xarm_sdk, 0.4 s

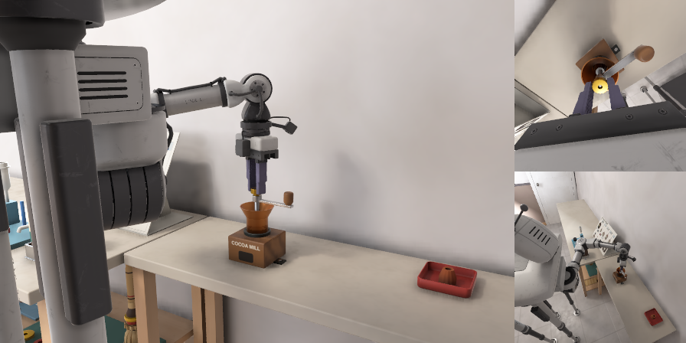R 660 176 171, 0 0 -100, -20 -98 0, 26. Base. Camera -24 -544 425, 67 71 -21, 72 -69 -1
arm.set_servo_cartesian([660.2, 176.4, 171.4, -179.9, -0.1, -11.4])
arm.set_gripper_position(204)
base.move(0.0, 0.0, 0.0)

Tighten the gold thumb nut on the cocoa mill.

arm.set_servo_cartesian([660.2, 176.4, 170.4, -180.0, -0.1, 3.3])
arm.set_gripper_position(307)
base.move(-0.1, 0.1, 0.0)
